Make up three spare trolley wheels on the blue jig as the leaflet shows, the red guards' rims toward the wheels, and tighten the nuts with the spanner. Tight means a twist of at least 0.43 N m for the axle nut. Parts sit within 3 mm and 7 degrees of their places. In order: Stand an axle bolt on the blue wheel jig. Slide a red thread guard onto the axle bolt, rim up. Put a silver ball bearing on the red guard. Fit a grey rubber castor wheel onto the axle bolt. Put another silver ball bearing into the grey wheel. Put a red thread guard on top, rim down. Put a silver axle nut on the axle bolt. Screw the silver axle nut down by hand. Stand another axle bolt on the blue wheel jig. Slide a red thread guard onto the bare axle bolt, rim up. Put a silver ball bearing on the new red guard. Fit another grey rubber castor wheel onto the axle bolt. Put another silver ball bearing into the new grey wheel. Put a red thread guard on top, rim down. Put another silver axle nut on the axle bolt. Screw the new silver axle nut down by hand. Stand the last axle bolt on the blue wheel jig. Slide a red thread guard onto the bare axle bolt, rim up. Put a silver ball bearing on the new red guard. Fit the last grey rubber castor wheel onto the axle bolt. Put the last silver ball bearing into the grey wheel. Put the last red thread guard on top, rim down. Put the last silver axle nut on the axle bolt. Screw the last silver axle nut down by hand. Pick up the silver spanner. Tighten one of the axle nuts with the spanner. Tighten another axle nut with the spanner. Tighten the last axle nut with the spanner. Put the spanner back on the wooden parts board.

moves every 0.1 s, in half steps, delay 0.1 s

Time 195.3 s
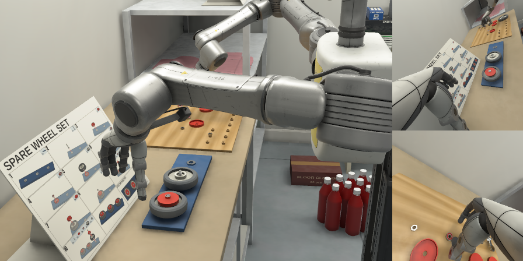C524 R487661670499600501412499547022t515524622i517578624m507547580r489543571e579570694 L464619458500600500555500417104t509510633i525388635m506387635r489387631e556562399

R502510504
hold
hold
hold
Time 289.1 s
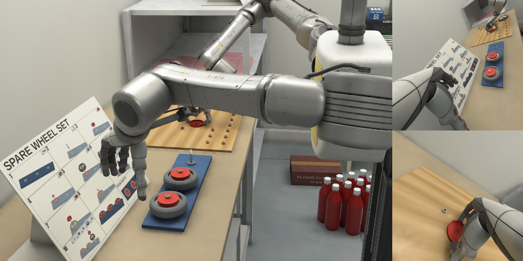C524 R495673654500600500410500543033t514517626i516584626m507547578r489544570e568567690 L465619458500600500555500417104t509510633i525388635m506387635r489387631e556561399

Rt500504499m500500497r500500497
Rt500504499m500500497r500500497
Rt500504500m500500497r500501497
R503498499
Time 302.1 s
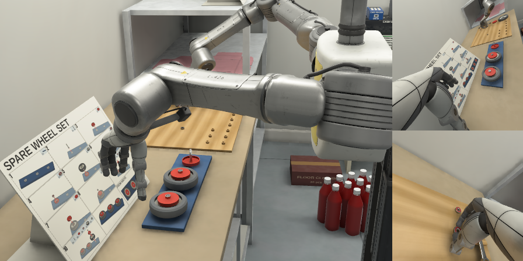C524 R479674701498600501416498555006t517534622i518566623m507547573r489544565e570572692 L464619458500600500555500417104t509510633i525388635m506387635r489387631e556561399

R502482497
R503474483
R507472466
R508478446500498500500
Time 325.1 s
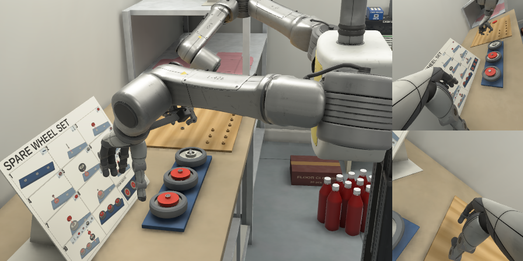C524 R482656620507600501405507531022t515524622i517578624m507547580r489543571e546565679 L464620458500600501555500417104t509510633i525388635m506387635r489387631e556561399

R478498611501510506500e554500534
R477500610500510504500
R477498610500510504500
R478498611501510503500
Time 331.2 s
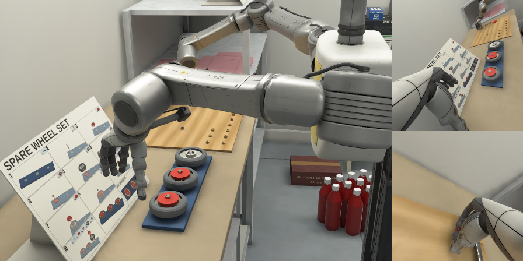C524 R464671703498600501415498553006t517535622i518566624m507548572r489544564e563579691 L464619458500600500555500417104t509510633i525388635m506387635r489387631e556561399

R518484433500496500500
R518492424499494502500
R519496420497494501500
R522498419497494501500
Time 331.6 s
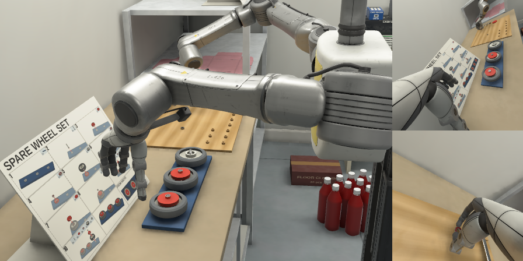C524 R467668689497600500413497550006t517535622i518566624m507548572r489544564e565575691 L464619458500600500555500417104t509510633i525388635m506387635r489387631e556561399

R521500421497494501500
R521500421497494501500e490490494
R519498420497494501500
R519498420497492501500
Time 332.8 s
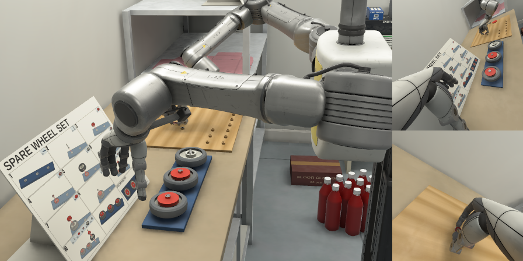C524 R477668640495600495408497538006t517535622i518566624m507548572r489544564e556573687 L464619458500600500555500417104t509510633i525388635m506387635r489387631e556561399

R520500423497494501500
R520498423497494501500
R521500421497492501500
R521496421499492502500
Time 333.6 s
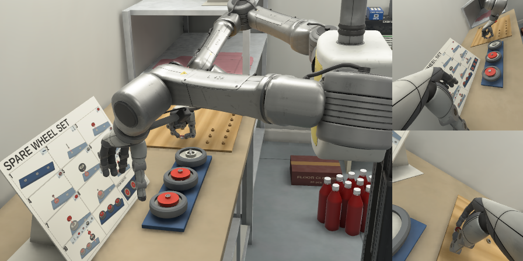C524 R484666608494599492405496530006t517535622i518566624m507548572r489544564e539576677 L464620458500600500555500417104t509510633i525388635m506387635r489387631e556561399

R518464429497494501500e460488461
R519464432497492501500
R519464432499492502500
R520470430499494502500
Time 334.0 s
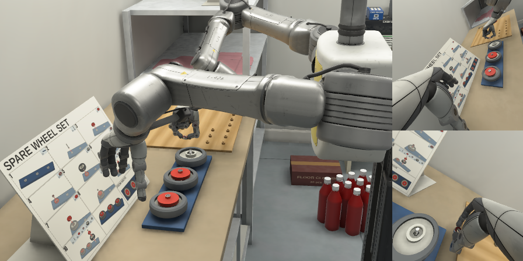C524 R488659593493599491403496525006t517535622i518566624m507548572r489544564e532573669 L464620457500600500555500417104t509510633i525388635m506387635r489387631e556561399

R519480427497494501500
R519488432497494501500
R515494441
R513498456497496501500
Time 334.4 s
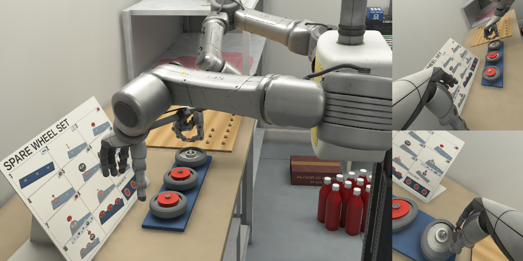C524 R491656579493599489403495522006t517535622i518566624m507548572r489544564e523574659 L464620457500600500555500417104t509510633i525388635m506387635r489387631e556561399

R509500475
R506500490
R505498496
hold
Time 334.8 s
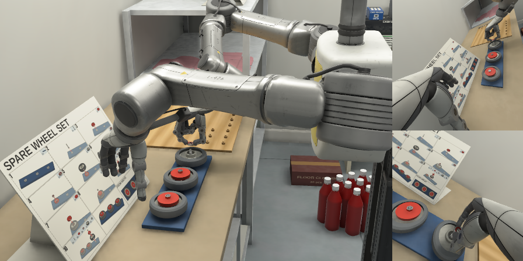C524 R492656575493599488402496521006t517535622i518566624m507548572r489544564e521574656 L464619458500600500555500417104t509510633i525388635m506387635r489387631e556561399

R501498498
hold
hold
hold
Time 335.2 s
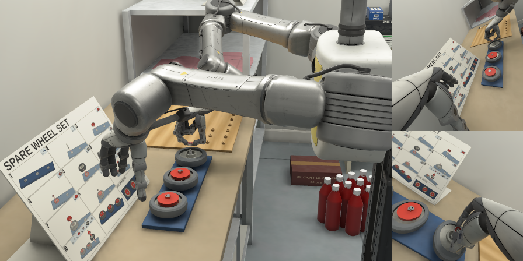C524 R492656575493599488402496521006t517535622i518566624m507548572r489544564e520574656 L464620457500600500555500417104t509510633i525388635m506387635r489387631e556561399

hold
R503500502
R502500504
hold
R502498504
hold
Rt500504499i501496498r500501499
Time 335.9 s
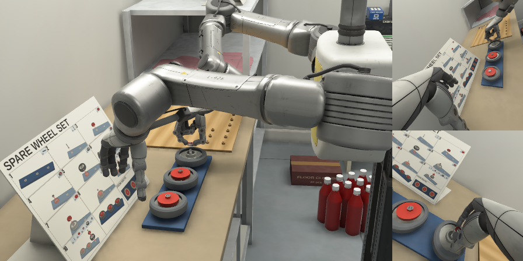C524 R492656575493599488402496521006t517535622i518566624m507548572r489544564e521575656 L464620457500600500555500417104t509510633i525388635m506387635r489387631e556561399

R502500501502500501500
R503502499506500499500
R501504498508500495500
R500506496510500492500
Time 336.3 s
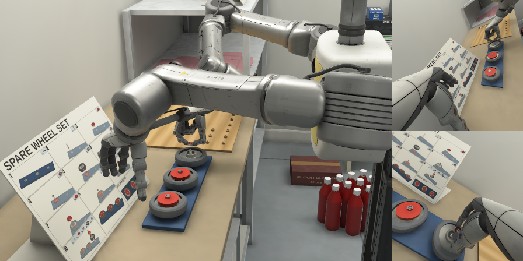C524 R492657575494599491402496521006t517534622i519566623m507548572r489545563e519574654 L464619458500600500555500417104t509510633i525388635m506387635r489387631e556561399

R500508496512500491500
R499510497509500494500
R500512500505500496500
R502514501
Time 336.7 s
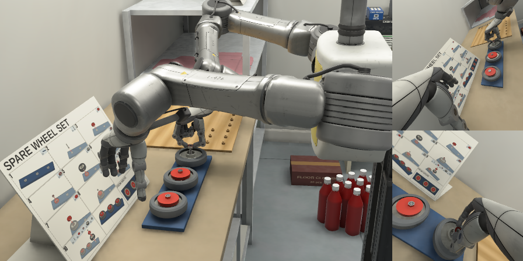C524 R491659574499600497402500521006t517534622i519566623m507548572r489545563e517574651 L464620457500600500555500417104t509510633i525388635m506387635r489387631e556561399

R503514502
R503514502
R502514501
hold
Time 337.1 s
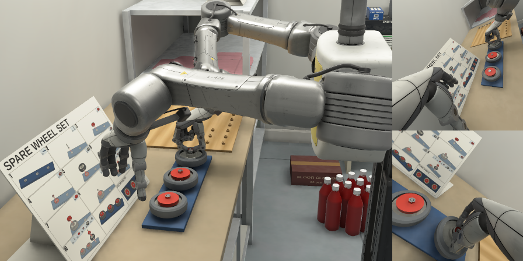C524 R491662574500600498402500521006t517535622i519566623m507548572r489545563e516577650 L464620458500600500555500417104t509510633i525388635m506387635r489387631e556561399

hold
hold
Ri500498499
R503500502499502502500t500501500i500499500
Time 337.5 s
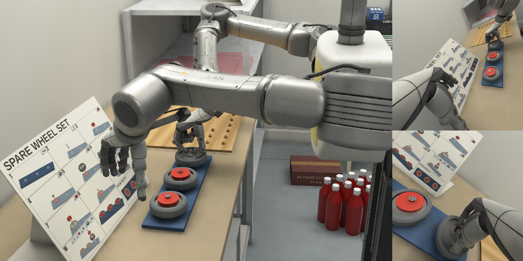C524 R491663574500600498402500521006t517535622i519566623m507548572r489545563e516577650 L464620457500600500555500417104t509510633i525388635m506387635r489387631e556561399

Rt500499500i500501500
R502498501
R502496501t500498500i500501500
R502492501i500502500
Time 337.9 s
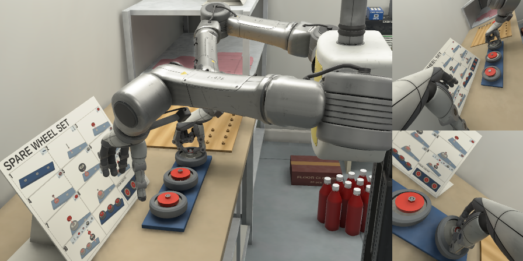C524 R491663574499600497402500521007t517534622i519567623m507548572r489545563e516577650 L464620457500600500555500417104t509510633i525388635m506387635r489387631e556561399

R503480502t499496500i499504500m500500503r500499503
R505466508t499493500i499507500m500499506r500499505
R506456536t499491500i499510500m500500506r500499505
R509456569t498490500i498511500m500500504r500499504e553456566
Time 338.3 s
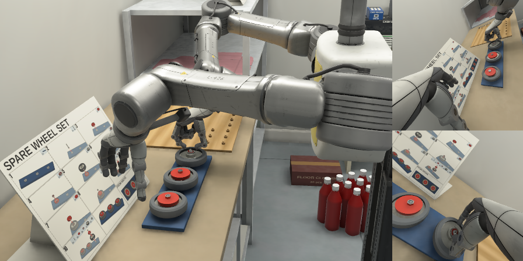C524 R492657577499600497402499521018t516527622i518575623m507547577r489544568e519573653 L464620457500600501555500417104t509510633i525388635m506387635r489387631e556561399

R514468598501506498500t498489502i499511503m500500503r500499503
R516482611501512498500t498489505i499510507
R516494618501518498500t498492506i500507506
R516498618500520500500t499493504
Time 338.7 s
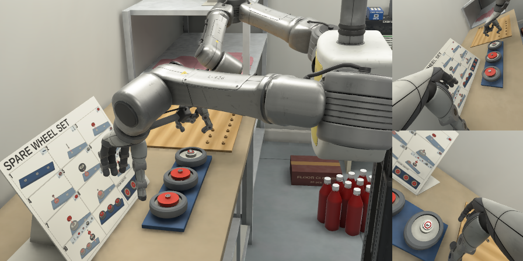C524 R495653598499600497404500528038t513513627i516589630m507547580r489543571e535567671 L465619458500600500555500417104t509510633i525388635m506387635r489387631e556561399

R515500617502520501500t500499502
R517500617503520499500t500499500
R517498617503520499500t500501500e596490557
R515498617501520498500e597488548
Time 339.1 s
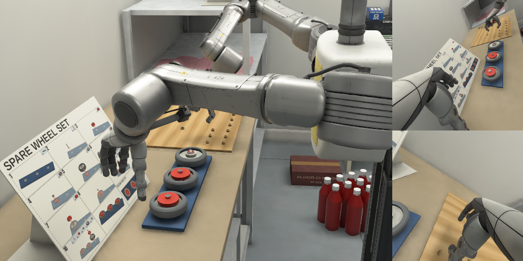C524 R498653622499600498409500541040t513512629i516589630m507547580r489543571e555566685 L464620458500600501555500417104t509510633i525388635m506387635r489387631e556561399

R515498617501520498500e599492545
R516498618501520498500e596496536
R517500617502520501500e591496528
R516500615502518501500
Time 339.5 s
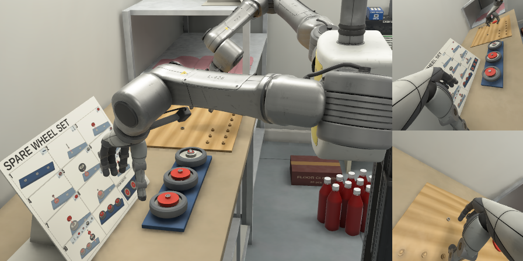C524 R501653646499600498416500554040t513512629i516589630m507547580r489543571e576565692 L464619458500600500555500417104t509510633i525388635m506387635r489387631e556561399

R516498615502518501500
R515498617501520498500
R515498617501520498500
R516498615502520501500
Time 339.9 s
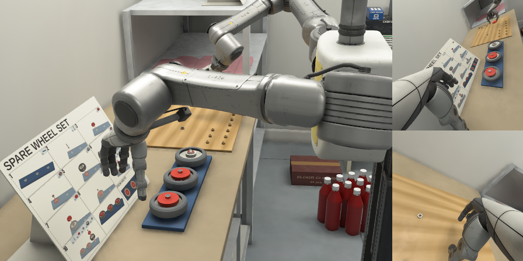C524 R504653670500600499424501565040t513512629i516589630m507547580r489543571e592565695 L465619458500600500555500417104t509510633i525388635m506387635r489387631e556561399

R517498617502520501500
R517500617502518501500
R516506615502516501500
R516514611502514501500
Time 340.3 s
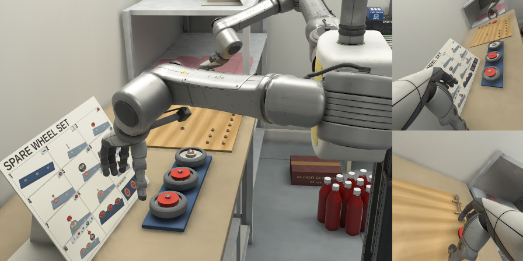C524 R507654694500600499432500574040t513512629i516589630m507547580r489543571e601566695 L465619458500600500555500417104t509510633i525388635m506387635r489387631e556561399

R513524597
R509532576
R508532545
R504524517
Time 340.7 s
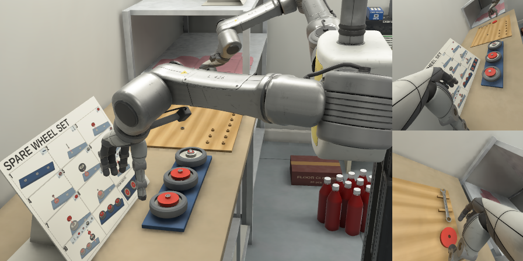C524 R509660710500600499435500576040t513512629i516589630m507547580r489543571e603567696 L464619458500600500555500417104t509510633i525388635m506387635r489387631e556561399

R502512501e484498499
R501506498e487496499
hold
hold
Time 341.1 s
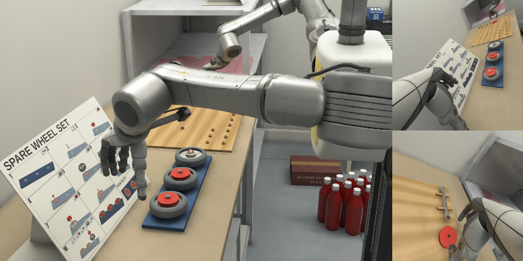C524 R509662710499600500435500576040t513512629i516589630m507547580r489543571e601567695 L464619458500600500555500417104t509510633i525388635m506387635r489387631e556561399

R503500499
hold
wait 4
R502498497
hold
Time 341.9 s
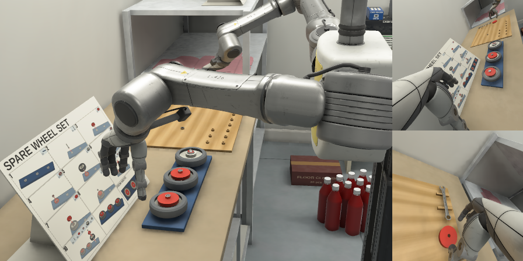C524 R509662710499600500435500576040t513512629i516589630m507547580r489543571e601567695 L464619458500600500555500417104t509510633i525388635m506387635r489387631e556561399

hold
hold
R501510498
R501524498
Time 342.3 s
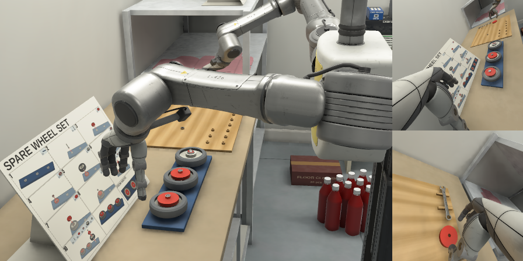C524 R509663710499600500435500576040t513512629i516589630m507547580r489543571e601567696 L465619458500600500555500417104t509510633i525388635m506387635r489387631e556561399

R501540498
R501548498
R501540498
R501524498
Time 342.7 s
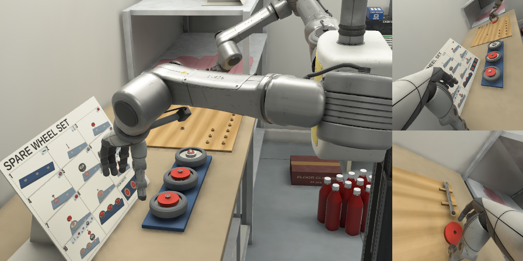C524 R509672710500600500435500576040t513512629i516589630m507547580r489543571e597570696 L464619458500600500555500417104t509510633i525388635m506387635r489387631e556561399

R501510498500500500500
hold
hold
hold
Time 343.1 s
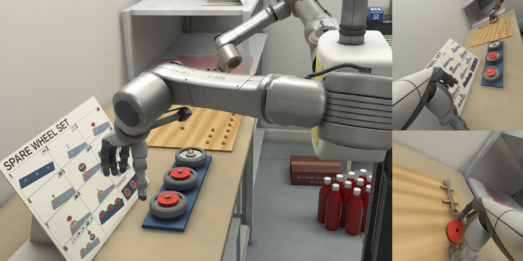C524 R509672710500600500435500576039t513513629i516590630m507547580r489543571e596570696 L465619458500600500555500417104t509510633i525388635m506387635r489387631e556561399

Rt501502497i500496497
Rt501506493i500493493
Rt502509494i500495495
Rt501503498i500498499
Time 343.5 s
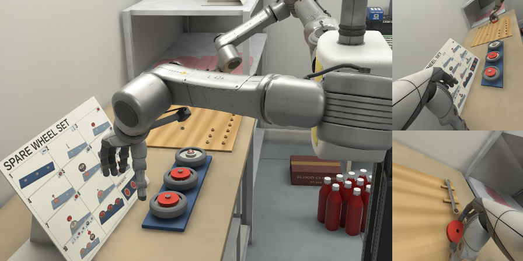C524 R509673710500600500435500576032t514517623i516585625m507547580r489543571e595570696 L464620458500600500555500417104t509510633i525388635m506387635r489387631e556561399

Rt499500503i501496501m500500499r500500499
Rt499501504i501494501m500500497r500500497
Rt500503502i501495499m500500496
Rt500505499r500500497
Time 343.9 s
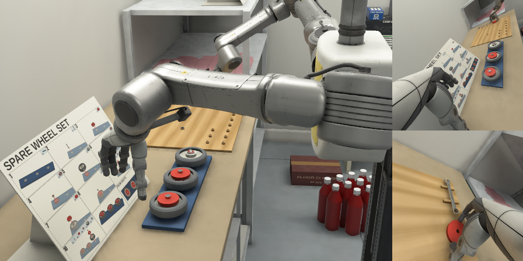C524 R509673710500600500435500576033t514516627i517583626m507547577r489543569e596570696 L465619458500600500555500417104t509510633i525388635m506387635r489387631e556561399

Rt500504499m500500497r500500497
Ri500497499m500500497r500500497
Rm500500497r500501498
R503494499
R503482499m500501498r500501499
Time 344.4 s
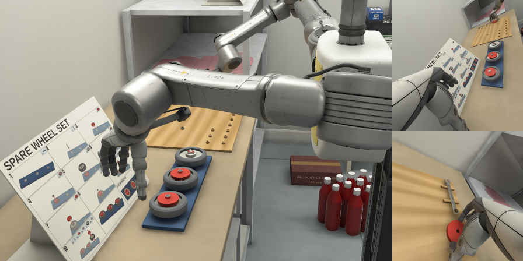C524 R509673710500600500435500576033t514516626i516583625m507547573r489544565e596570696 L464619458500600500555500417104t509510633i525388635m506387635r489387631e556561399

R499472490
R498466473500498500500
R495472447500496500500
R491484426500492500500
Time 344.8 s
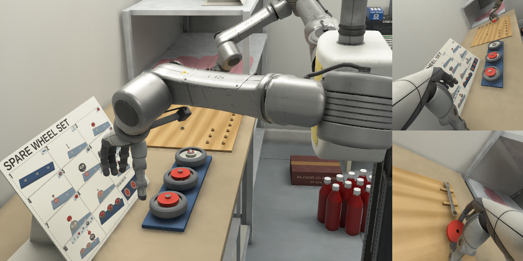C524 R509668706500600500434500576033t514516626i516583625m507548572r489545564e598569696 L465619458500600500555500417104t509510633i525388635m506387635r489387631e556561399

R491496412501488498500
R490500407501486498500
R489500404498486499500
R491498405498486499500
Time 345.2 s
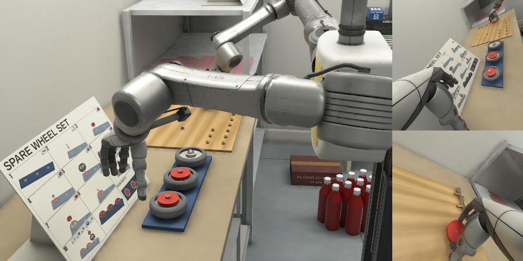C524 R506667689500600501428500570033t514516626i516583625m507548572r489545564e593569696 L464619458500600500555500417104t509510633i525388635m506387635r489387631e556561399

R491498405498486499500e449500495
R490498407500486500500
R490500407500488500500
R491500405498488499500
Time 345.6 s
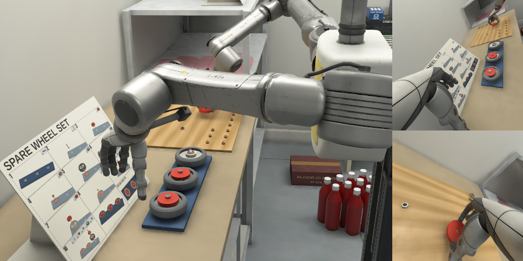C524 R504667669500600500422500563033t514516626i516583625m507548572r489545564e583569695 L464619458500600500555500417104t509510633i525388635m506387635r489387631e556561399

R492500406498486499500
R491498408498486499500
R491500405498486499500e425506477
R489498404498486499500t500505498
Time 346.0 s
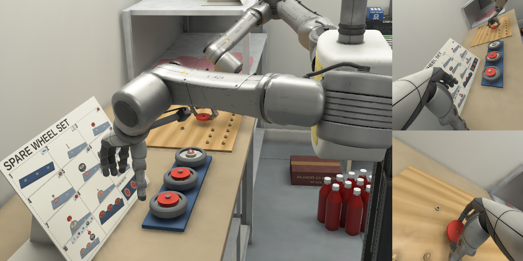C524 R501667650501600500417501555033t514516626i516583625m507548572r489545564e570571692 L464619458500600500555500417104t509510633i525388635m506387635r489387631e556561399

R491498405498486499500
R491498408498486499500
R491500408500486500500
R491500408500488500500
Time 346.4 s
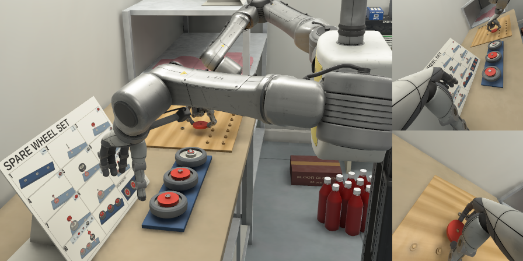C524 R499667631502600499412502547033t514517625i516584625m507548572r489545564e554573686 L464619458500600500555500417104t509510633i525388635m506387635r489387631e556561399

R490496407498486499500e418508447
R491492408498486499500
R490482409500486500500
R492474410500486500500
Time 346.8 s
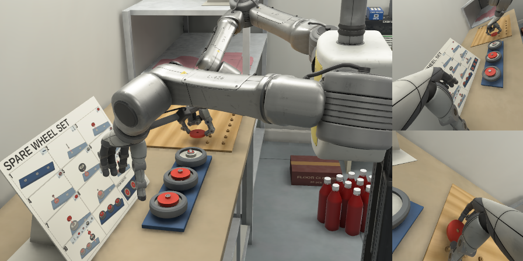C524 R496666611502600499408502538033t514517625i516584625m507548572r489545564e538575675 L464620458500600500555500417104t509510633i525388635m506387635r489387631e556561399

R493464413498486499500
R492460418498488499500
R492462418498488499500
R492470415500486500500
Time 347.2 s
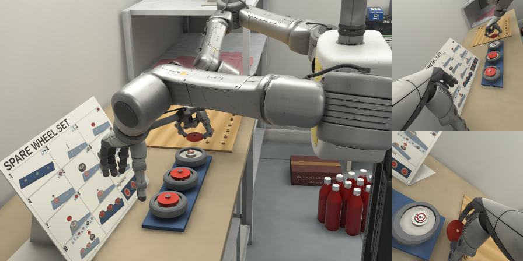C524 R494659594503600500405503530033t514517625i516584625m507548572r489545564e527572664 L464620457500600500555500417104t509510633i525388635m506387635r489387631e556561399

R493482420500488500500
R493492432497490501500
R497498451497492501500
R499500471
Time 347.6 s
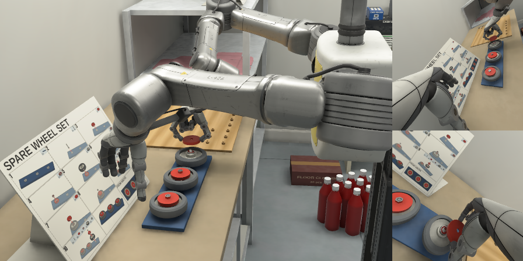C524 R492656578503600499402503522033t514517625i516584625m507548572r489545564e519572653 L464620457500600500555500417104t509510633i525388635m506387635r489387631e556561399

R501500487
R501498494
R502498497500498500500
hold
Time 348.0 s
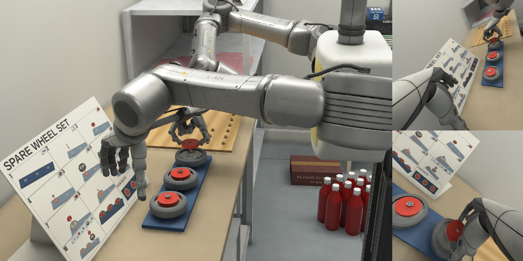C524 R491656575503600499402503521033t514517625i516584625m507548572r489545564e518572651 L464619458500600500555500417104t509510633i525388635m506387635r489387631e556561399

hold
hold
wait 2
R502498504
hold
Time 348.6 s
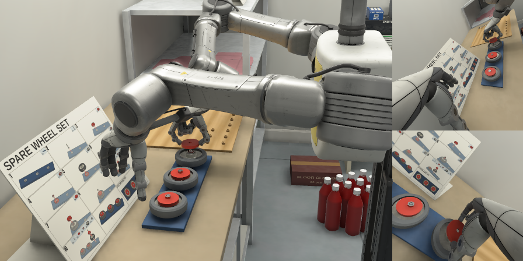C524 R491656575503600500402503520033t514517625i516584625m507548572r489545564e518572651 L464620457500600500555500417104t509510633i525388635m506387635r489387631e556561399

Rt500504500
hold
hold
R502510501
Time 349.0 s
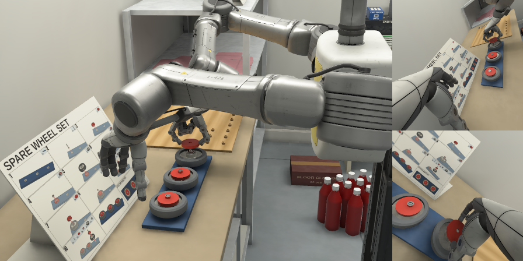C524 R491656575503600500402503520033t514517625i516584625m507548572r489545564e518572651 L464620457500600500555500417104t509510633i525388635m506387635r489387631e556561399

R503522499497500501500e496512500
R503526499
R503520499
R502516501
